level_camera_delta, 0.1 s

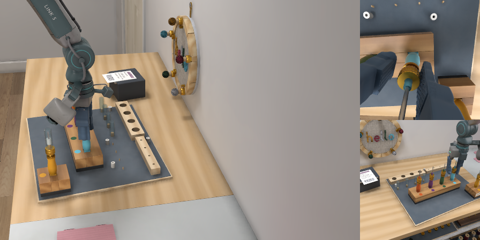R -244 706 1103, 0 100 0, 0 0 -100, 33. Base. Camera 822, 2 51 86, 100 -4 0

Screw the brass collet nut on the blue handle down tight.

R500500500500500500500 B500500500
